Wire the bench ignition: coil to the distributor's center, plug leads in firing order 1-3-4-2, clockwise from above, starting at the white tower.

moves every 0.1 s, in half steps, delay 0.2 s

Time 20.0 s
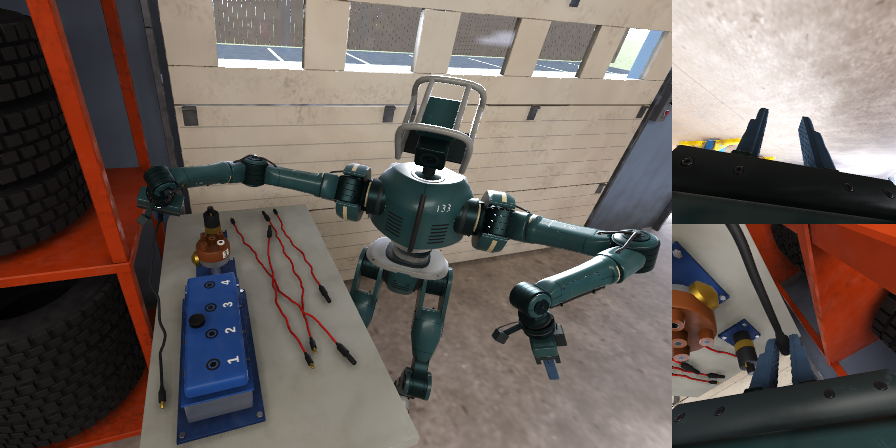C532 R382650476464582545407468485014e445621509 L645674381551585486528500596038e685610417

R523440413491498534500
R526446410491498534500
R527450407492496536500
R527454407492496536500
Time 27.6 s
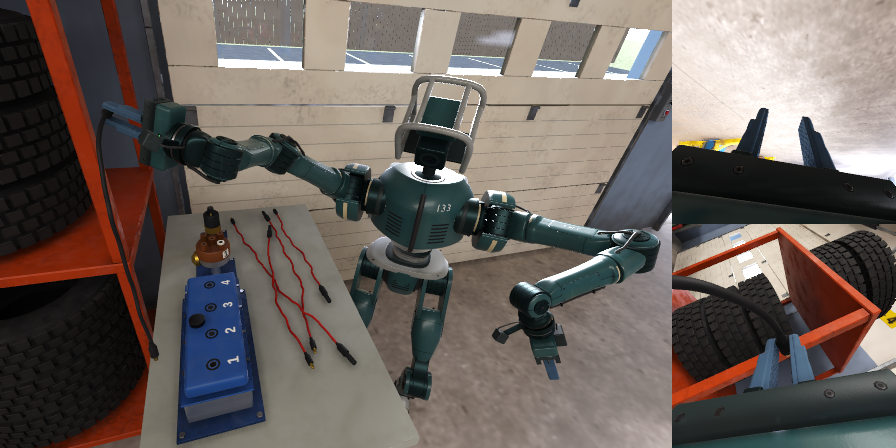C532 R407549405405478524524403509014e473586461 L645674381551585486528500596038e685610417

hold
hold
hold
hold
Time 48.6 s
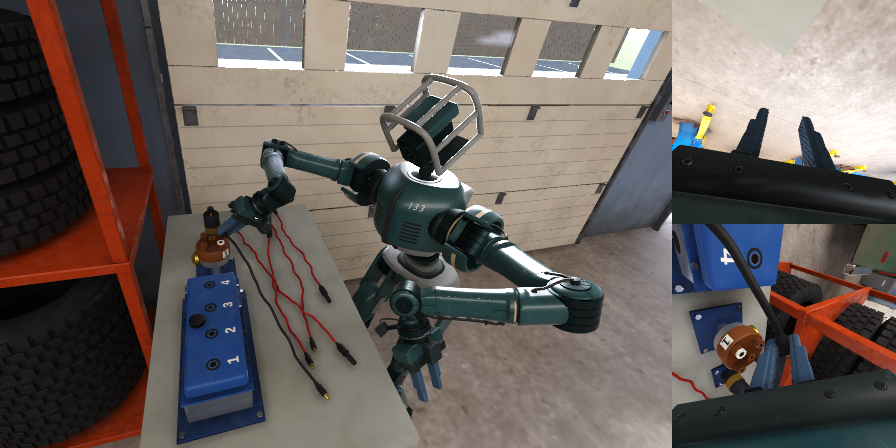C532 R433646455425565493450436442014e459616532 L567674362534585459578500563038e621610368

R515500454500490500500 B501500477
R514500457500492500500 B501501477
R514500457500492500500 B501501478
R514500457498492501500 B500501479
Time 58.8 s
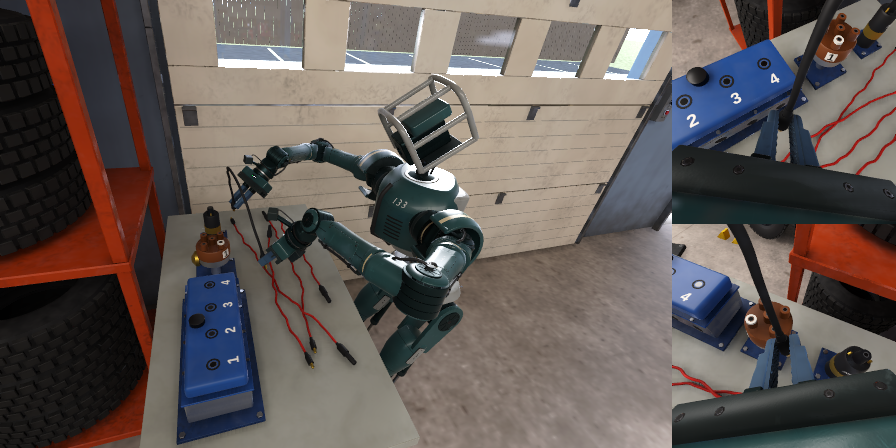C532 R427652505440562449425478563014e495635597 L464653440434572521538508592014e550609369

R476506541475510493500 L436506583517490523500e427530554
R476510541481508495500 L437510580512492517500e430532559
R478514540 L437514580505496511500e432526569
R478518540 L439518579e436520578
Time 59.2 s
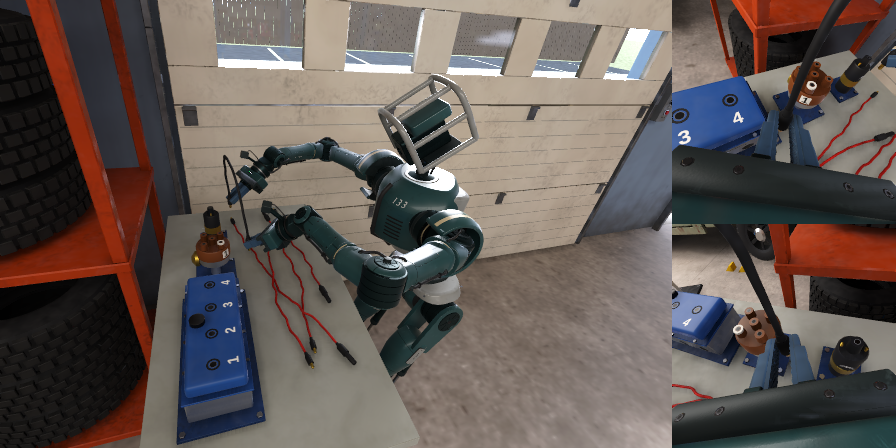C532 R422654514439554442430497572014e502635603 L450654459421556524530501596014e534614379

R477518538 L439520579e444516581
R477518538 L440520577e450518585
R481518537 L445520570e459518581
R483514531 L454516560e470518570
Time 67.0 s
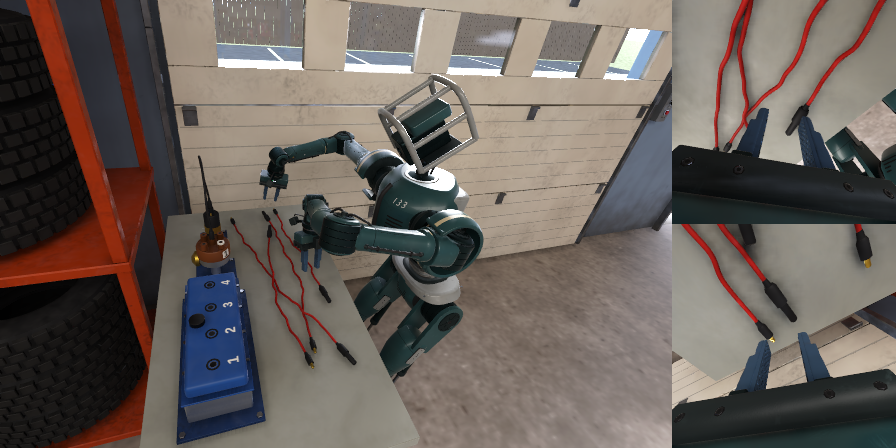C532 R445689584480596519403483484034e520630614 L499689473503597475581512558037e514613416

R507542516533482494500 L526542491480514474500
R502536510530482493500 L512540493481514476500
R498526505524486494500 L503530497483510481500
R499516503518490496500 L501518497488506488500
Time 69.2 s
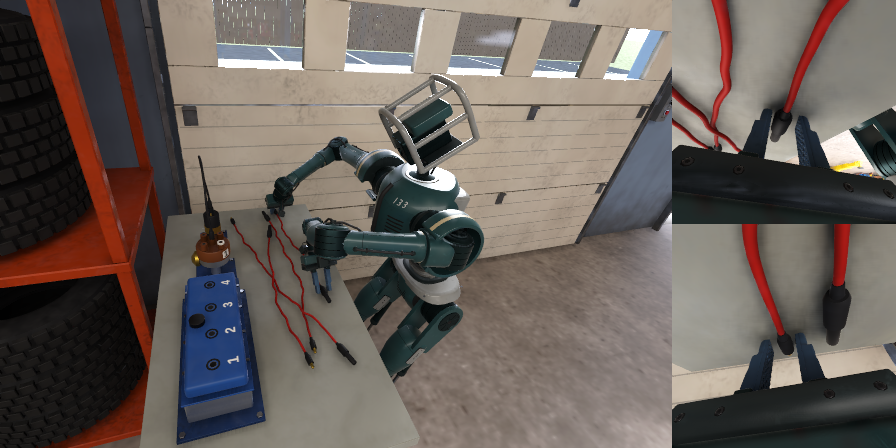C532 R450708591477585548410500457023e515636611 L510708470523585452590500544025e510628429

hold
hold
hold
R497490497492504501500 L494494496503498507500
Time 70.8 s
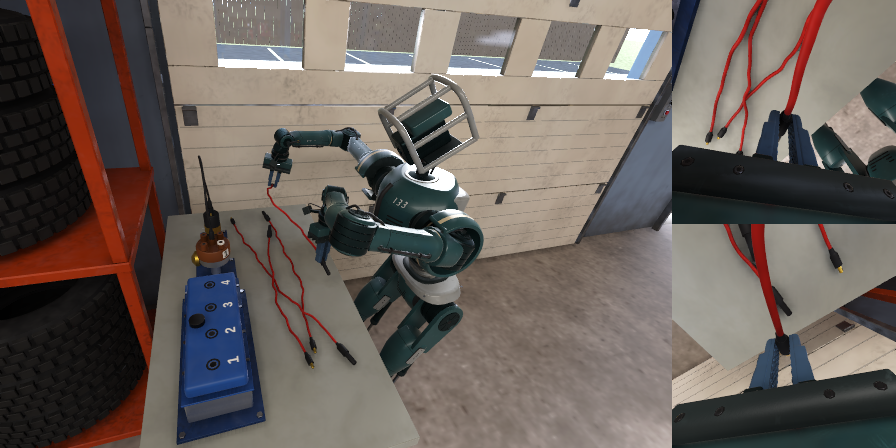C532 R447669580477597503403477493014e524627615 L504674471487598489571518568012e521603404

R476474410467518506500 L439458476521486528500
R474480406467518506500e468506486 L433468471521486528500
R474486406467518506500 L430476470521484528500
R475488408467518506500 L430482470521486528500
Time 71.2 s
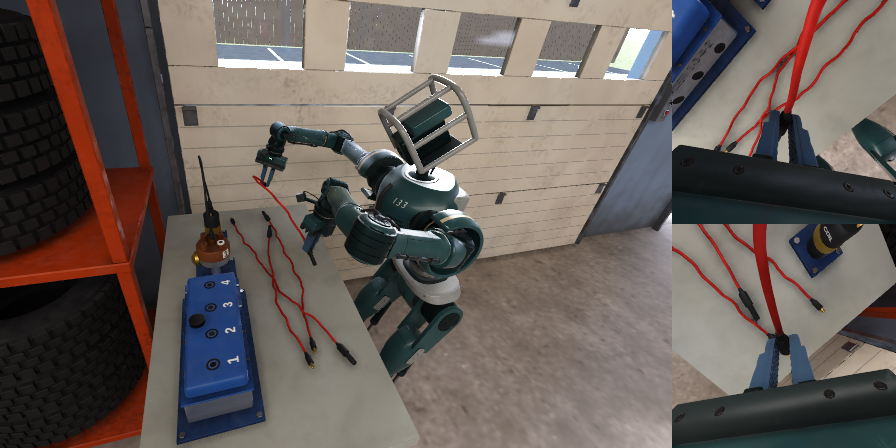C532 R442661561472595483404474513014e516630612 L492663467467594502559519578012e529600393

R475490408467518506500e472506486 L427484469521486528500
R475492408466518506500 L426488467523486527500
R475494408466518506500 L426490467523486527500
R475500408467518506500 L428494466521486528500
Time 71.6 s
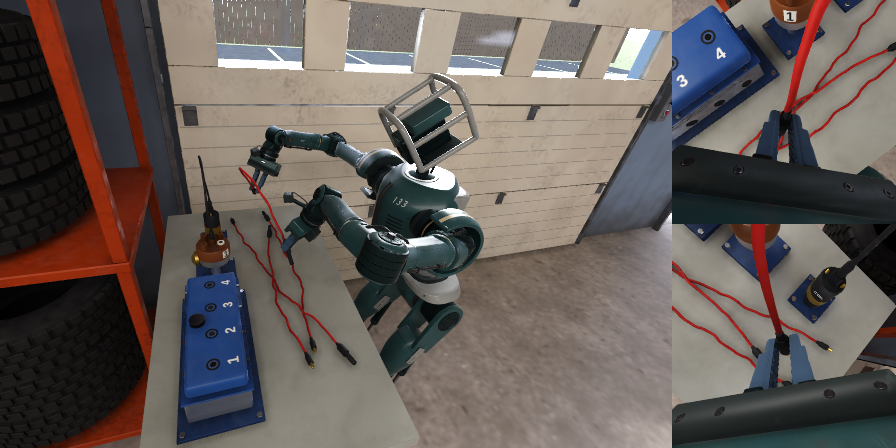C532 R436658540465587465409477533014e509632608 L476658460447584512546516587012e534604384

R475502408467518506500 L429500468521486528500e511536480
R475506408467518506500e469518474 L429504468521484528500
R475510413467518506500e471518473 L431508467520486526500
R476510421467518506500e473520473 L439510470516488521500
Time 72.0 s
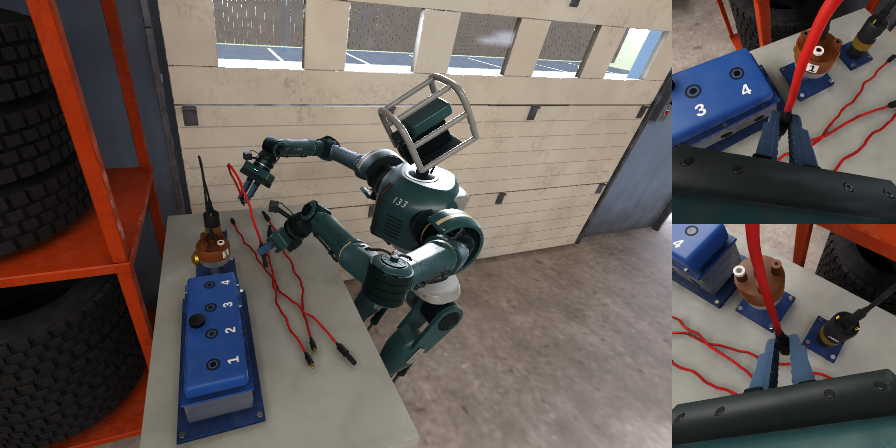C532 R431658519456574450415484551014e502635603 L460657453430569519533509594012e537612377

R479510433467518506500 L449510474512492517500
R486504454474514505500 L464506483506496508500
R492502473482510504500 L480504489
R497500488490506502500 L491502495
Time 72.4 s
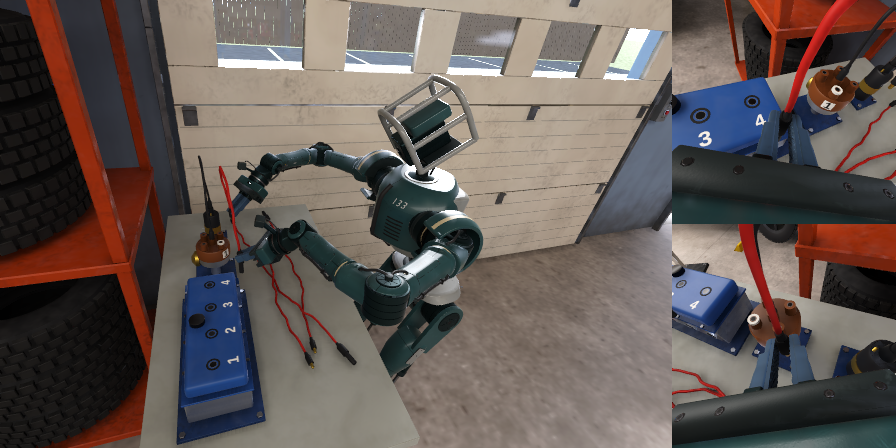C532 R425660502445559440424495565014e496640597 L446659446418554520524501597012e537622375

hold
hold
hold
hold
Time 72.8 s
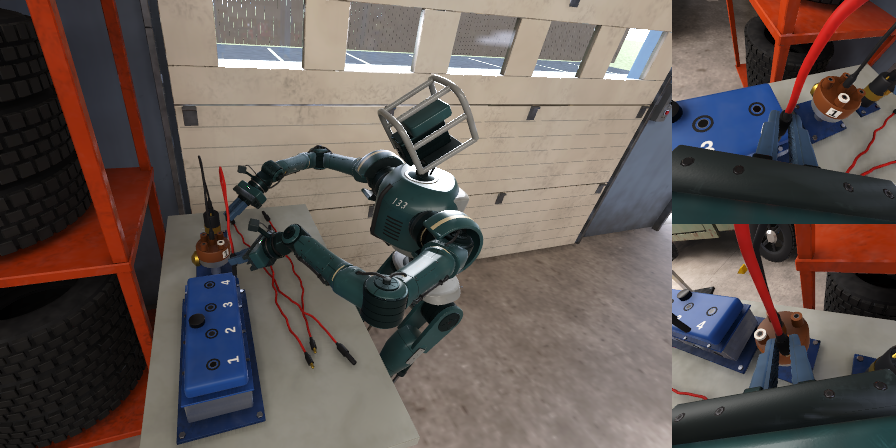C532 R424660498442552438427500569014e495642596 L443659445417553520523500597012e536623376

R498500501
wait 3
R487500501 L472500491
R474500500 L443502479e481496517
R465502496 L433506472e478496520
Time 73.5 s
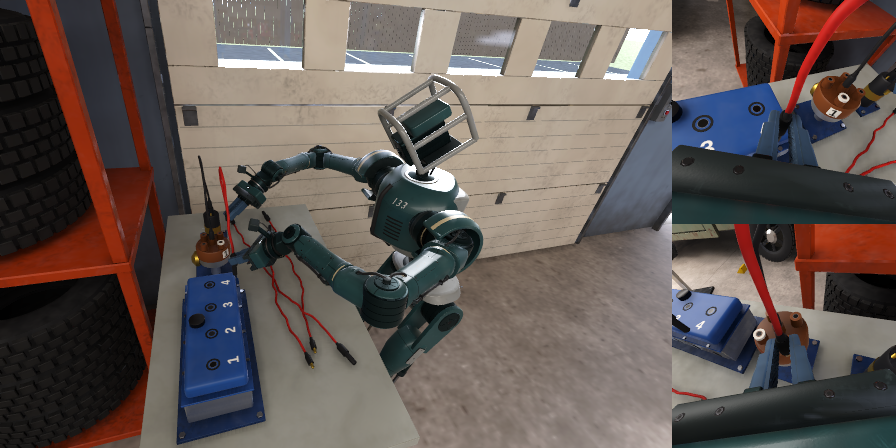C532 R424660498442553438427500569014e495642596 L442659445417553520523500597012e536623376

R463502490 L441506469e483502516
R462502477 L459510476e488504512
R460502468 L477516486
R462506464 L489518494
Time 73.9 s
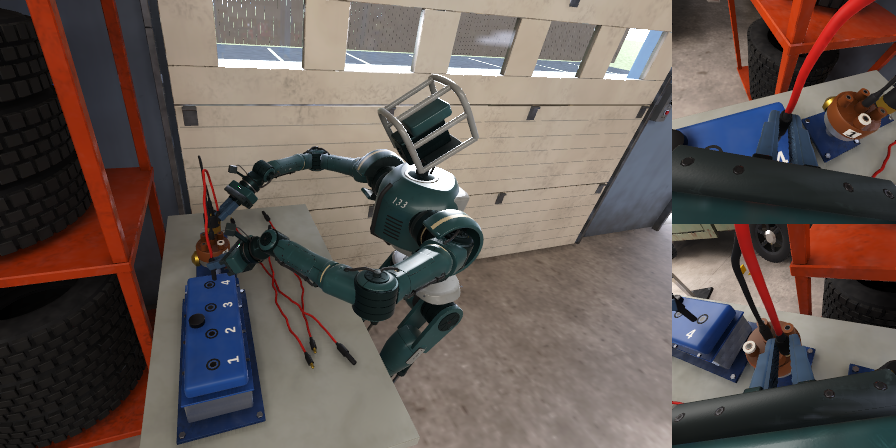C532 R416660496442553438427500568014e492642592 L429660439418553520523500597012e532623380

R468508466 L497520499
R475512474 L503524501
R484514483 L503526501
R492516492 L500524500500500500500
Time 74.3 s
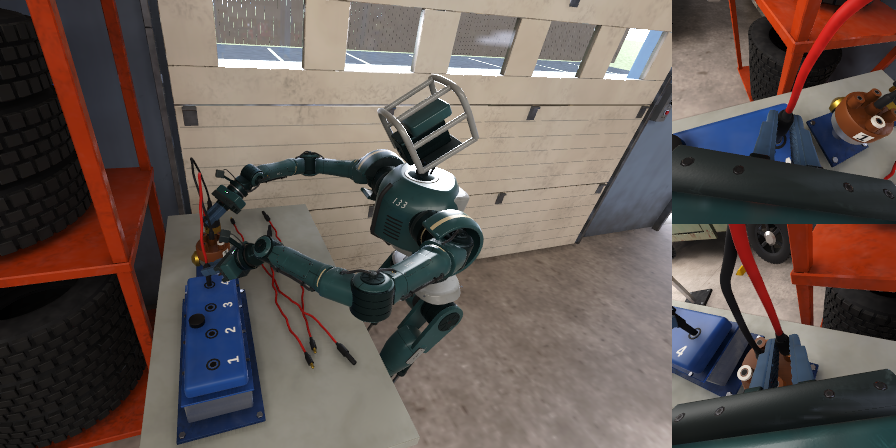C532 R408662489442553438427500568014e486645583 L426664438417553520523500597016e531625381

R497518497
R500522500
R500526500
R501520502
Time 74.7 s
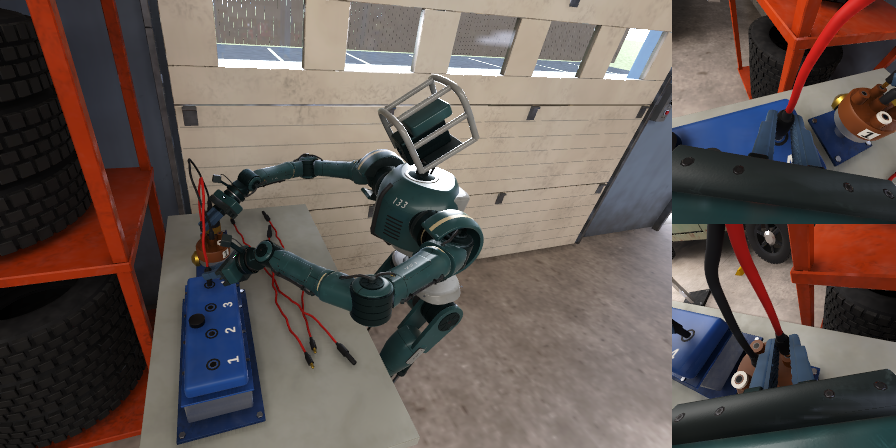C532 R406665487442553438427500569014e484646580 L427667438417552519523501597018e531627380

hold
hold
R500516500 L500520500
R500524500 L501536502
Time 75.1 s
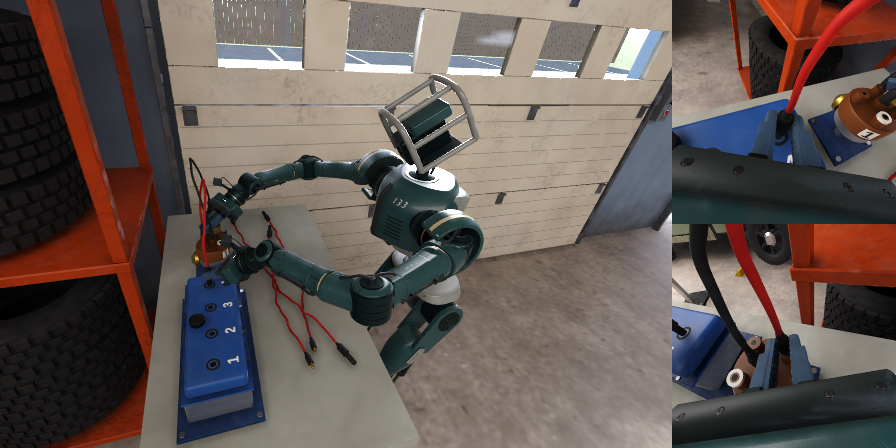C532 R406667487441551438427500569014e485648580 L427667438417552519523501597018e531627380

R500530500 L501548502
R500536500 L501552502e497518503
R500540500 L499562503
R500542500 L499566503
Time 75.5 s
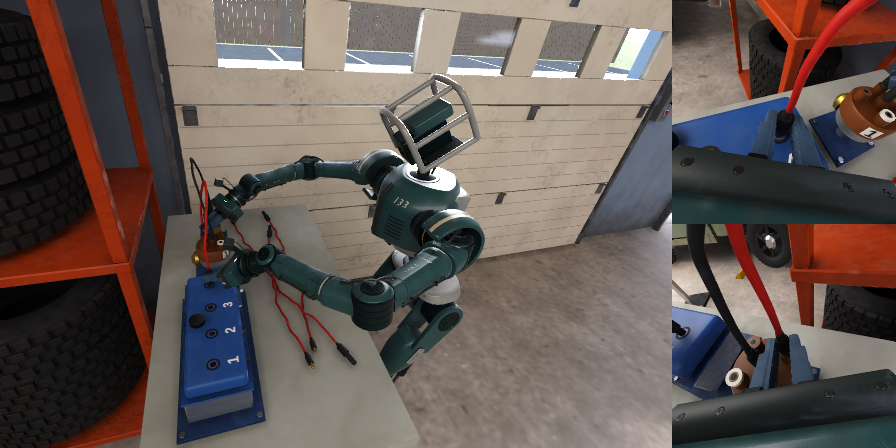C532 R407668487440550437427499569014e485648580 L427669438415549520523501597018e531631380

L501560502
hold
hold
R501524502 L501524502
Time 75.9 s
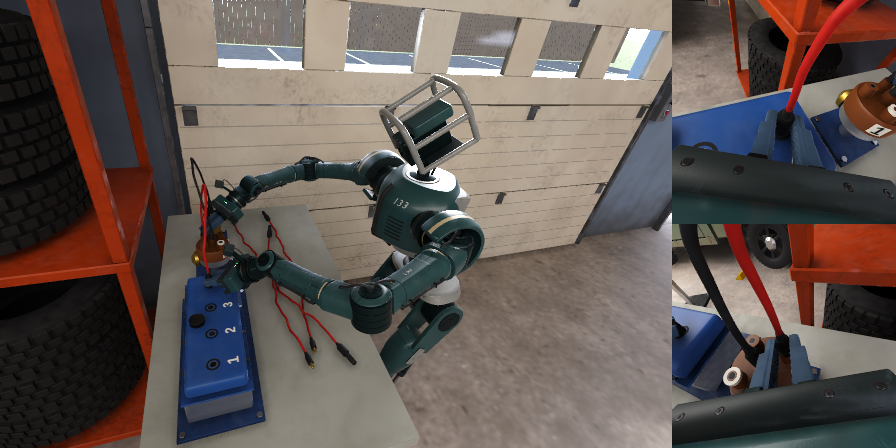C532 R407669487440549437427499569014e485649580 L426673437415549520523500597018e531633380

R501512502 L501512502
R501504502 L500504500
R501498502 L502498499
L503496501
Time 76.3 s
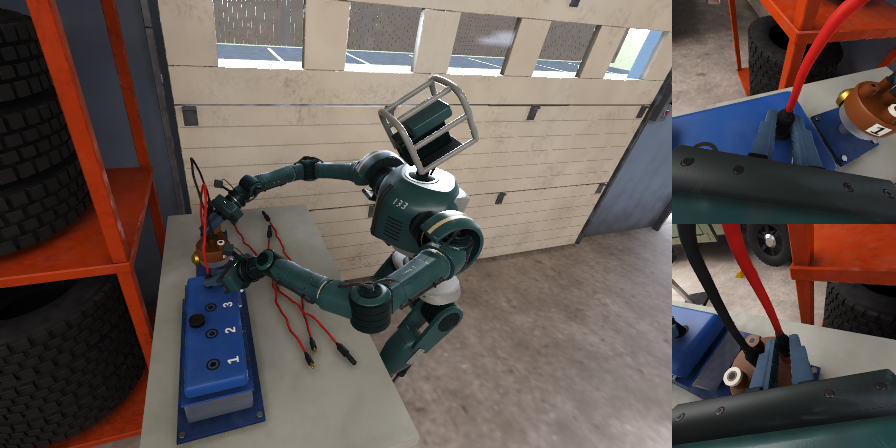C532 R406669487441551438427500569014e485649580 L426673438416551520523500597018e531632380

hold
R503496503
hold
R501498502
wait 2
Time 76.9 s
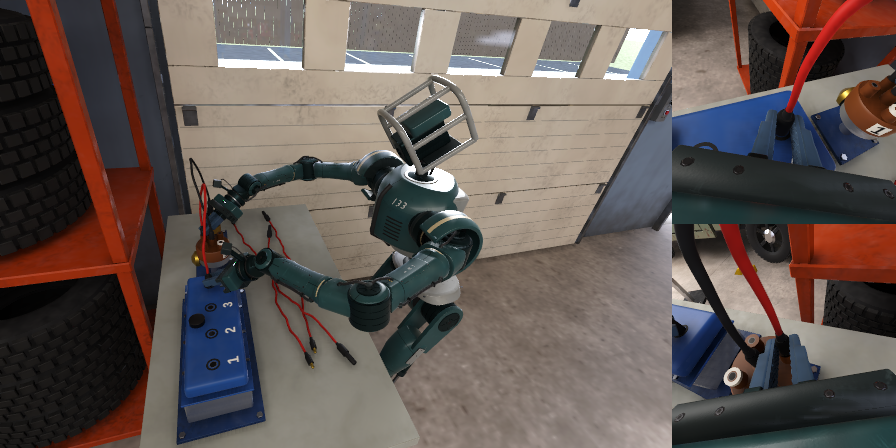C532 R406669487442552438427500569014e485648580 L426673438417552520523500597018e531631381

L503496501
R501498502500500500510 L503496501499500498511
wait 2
R502502499
L499502498500500500500
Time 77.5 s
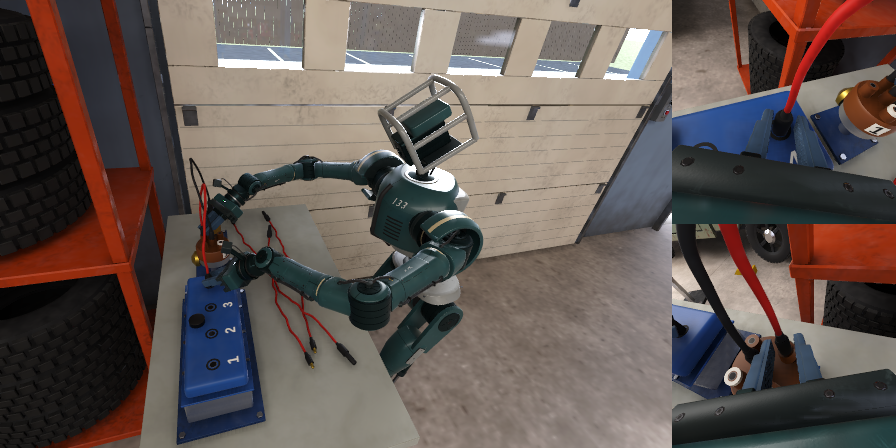C532 R407669487442552438427500569024e485648580 L427673438417552520523500597029e531631381

R504500505 L505500498
R512496512 L515498495
R523494523 L533496494
R533494531 L549494492
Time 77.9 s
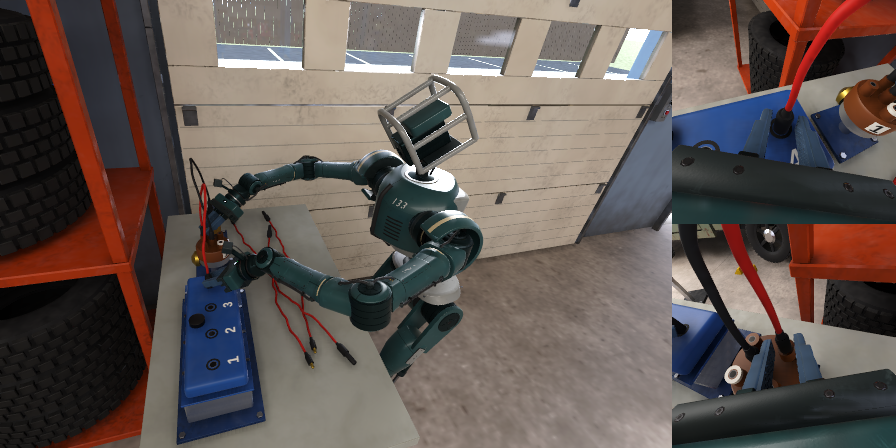C532 R407669488442553438427500569024e485648581 L428673437417553520523500597029e531631380

R539494535505498498500 L557492495496502495500
R545496533514494496513e513492519 L559494500493506488505e526470480
R548498529523490492500e513476525 L560500507487510481500e517454488
R550504528528488490500 L562504508482512475500
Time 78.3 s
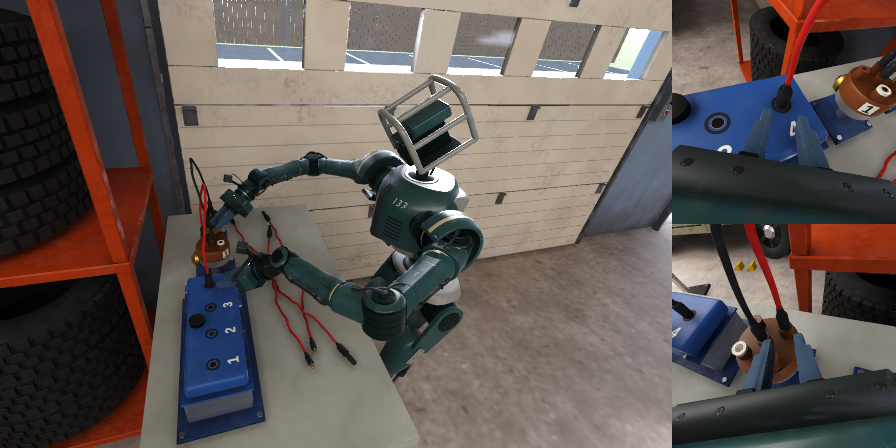C532 R415667495443555439426499568024e490646588 L439671436419555519524502597029e537630375

R550506530532486488500 L563506503479514472500
R549512533534486487500 L562512492479514472500
R542516541534486487500 L560516482481514471500
R536520543534486487500 L559518476480514469500
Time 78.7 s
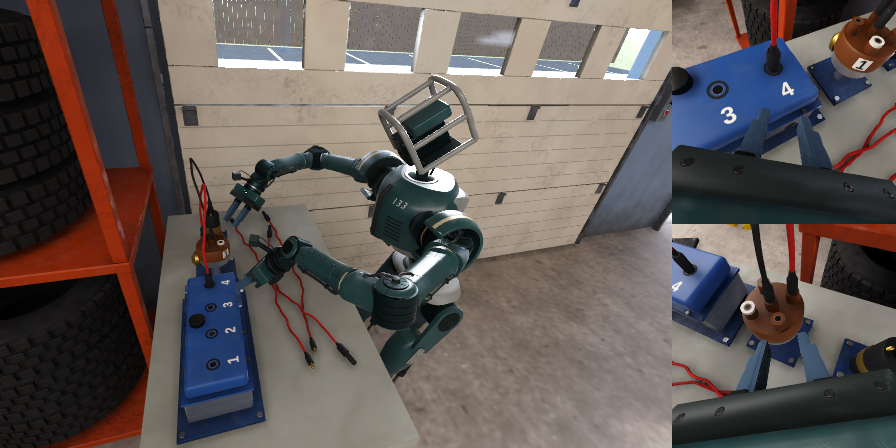C532 R426668502453572448420490559037e492642592 L453672437432571518535510593034e541620373

R535522544532486488500 L556520473478514470500
R532526547532486488500 L554520470479514472500
R529526551534486487500 L555522465479512472500
R524526550534486487500 L552522464479512472500e508482499
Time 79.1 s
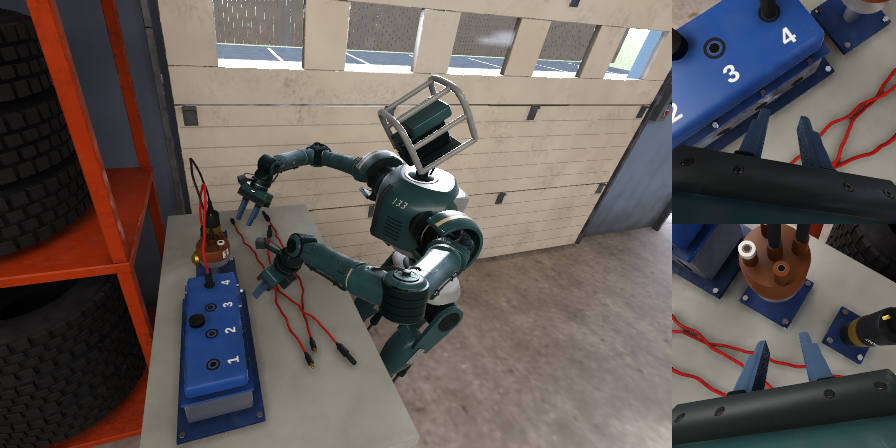C532 R435673511465586464413485547037e493639594 L465676431451586511547516587034e544615371

R524528550532486488500 L552520464481514471500
R523526551533486490500 L552520464478514470500
R523526551535486489500 L551522462478514470500
R522528549534486487500 L549520461479514472500
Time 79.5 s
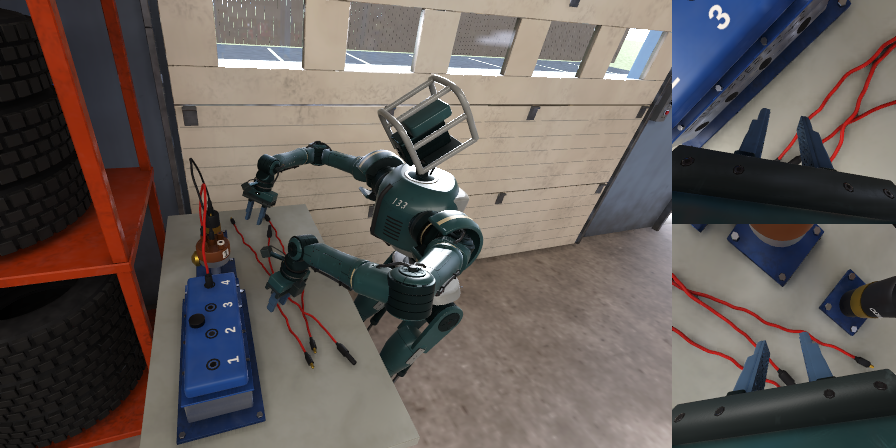C532 R440678523476596484407482533037e493637594 L477681423471596501559517579034e546612371

R522530549532486488500 L550522460479512472500
R520528550532486488500 L549522463479512472500
R519530548534486487500 L547524464479514472500
R517534545535486489500 L547526462479514472500
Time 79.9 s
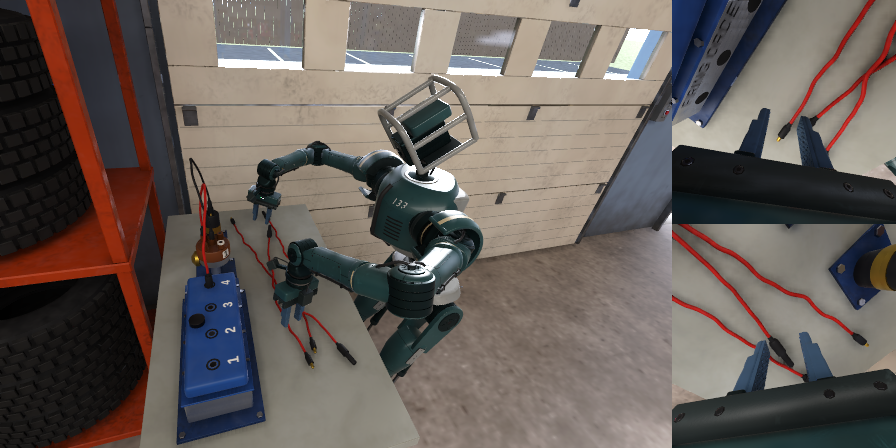C532 R445685534485599507403484518037e493637594 L489686414492599486571515569034e546611371

R518538540533486490500 L544534465479512472500e481502513
R514542533532486488500 L535540471479512472500e471506519
R507542521532486488500 L524540481479514472500e458512529
R501538513533488490500 L510540489481514471500
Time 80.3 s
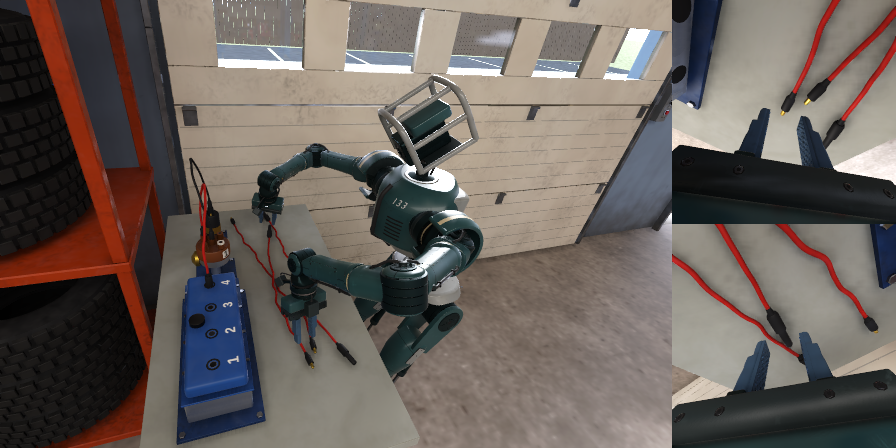C532 R449693544492595530401490504037e492639593 L499693406510595471580510559034e544611373

R501528506528490490500e473500464 L505532496483512477500
R502518504521492493500e479488472 L503518497486508484500
R501506502510494498500e489490485 L501506497492504492500
R500502500502498499500
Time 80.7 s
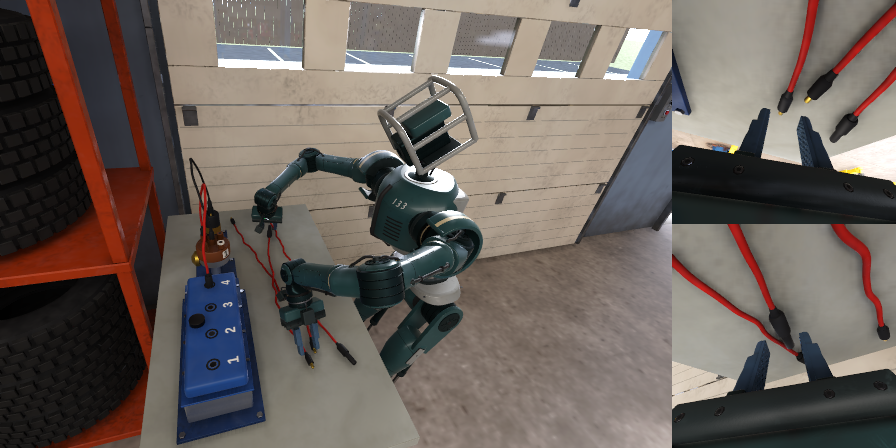C532 R450700546496586551400499494037e486641585 L501700404524587456587501550034e534615380

L501502502
L500500500500500500500
R500500500500500500489 L500500500500500500493
R499510498500496500500 L500510496499502498500
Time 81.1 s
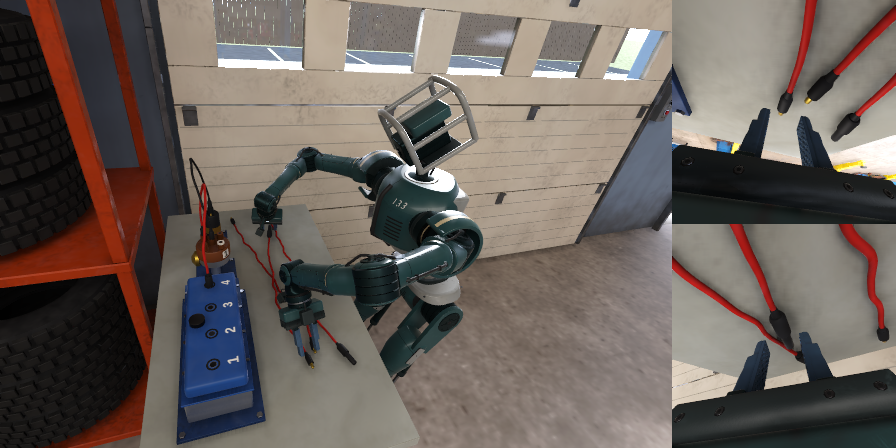C532 R450700546496585553400500492037e485640583 L501701404525585454587501549034e532616382

R500522496500492500500 L500522491501504497500
R500530496500492500500 L500530491
R498532496500494500500 L500532496
R499526498 L502524499
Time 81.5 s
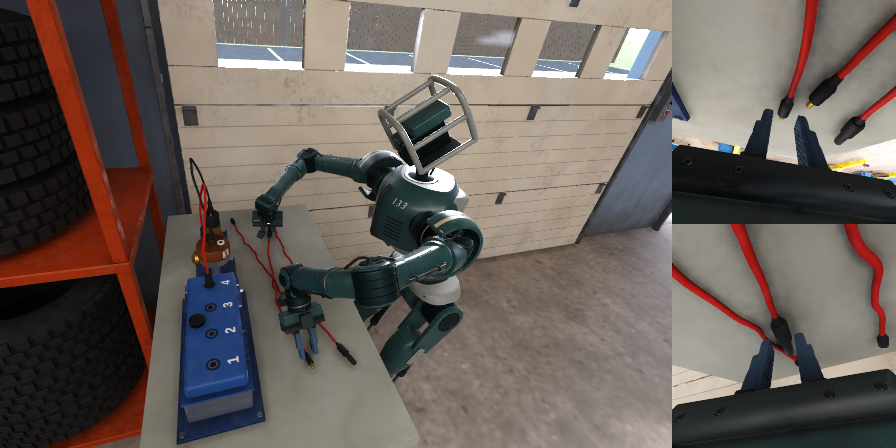C532 R450704546494585553401500488026e485641583 L501704402526585454588499548027e532617381

R499516498 L500514500e502514495
R500506500 Le502514495
hold
L499504498
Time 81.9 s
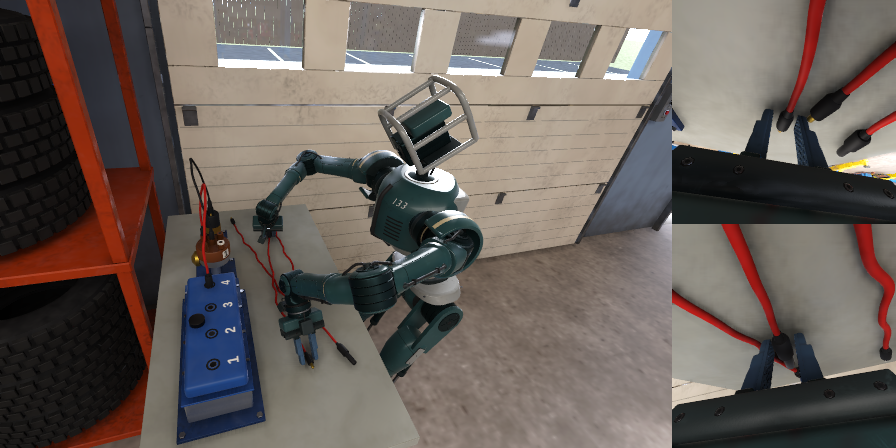C532 R450708546493585553401500487026e485642582 L501708402526585454588500548027e531621381

R500504500500500500474 L500504500500502500473
hold
hold
L499504498
